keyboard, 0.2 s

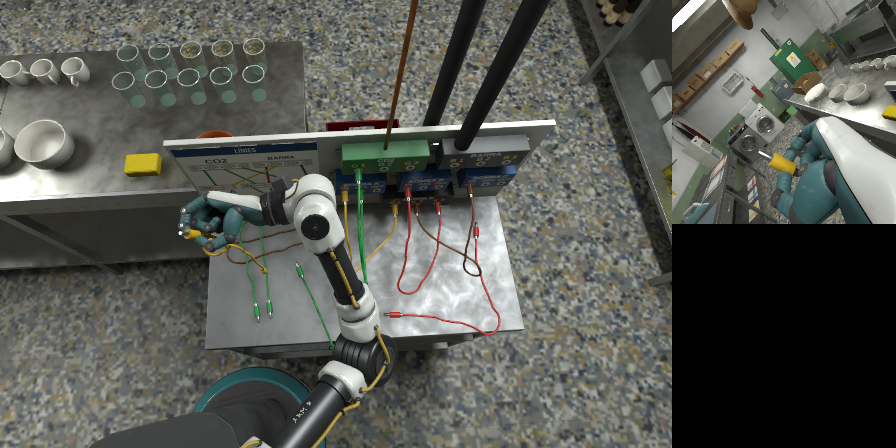R -249 654 219, -67 14 -73, -74 0 67, 1, tips 18 36 103, 18 59 108, 7 45 63, -10 43 56, -22 42 51. Base. Camera 2003, -1 93 36, 100 1 0

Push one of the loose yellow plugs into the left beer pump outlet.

> d2 r25 w1 k3 e1 x1
